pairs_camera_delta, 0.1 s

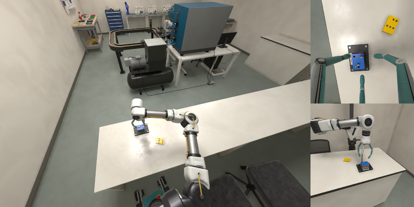R -122 202 933, 1 65 76, -32 72 -61, 86, tips 0 -50 199, 43 25 200, -43 25 199. Camera 945, 0 -65 -76

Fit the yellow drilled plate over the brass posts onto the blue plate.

position x=+57 y=+24 z=-24 rotation rx=-0.1 ry=+3.9 rz=+4.6 grip=+1 thumb thumb_x=+0 thumb_y=+0 thumb_z=+0 index index_x=+0 index_y=+0 index_z=+0 middle middle_x=+0 middle_y=+0 middle_z=+0
